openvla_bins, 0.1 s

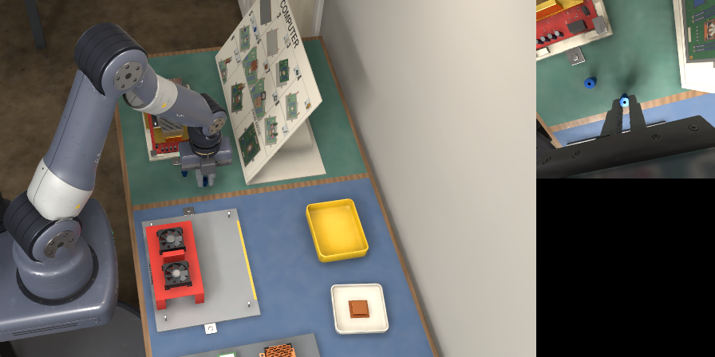R -143 3 1754, -6 60 80, 98 -13 18, 13. Base. Camera 2269, 6 -59 -80

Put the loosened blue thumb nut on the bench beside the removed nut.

128 129 130 128 128 128 22 128 128 128
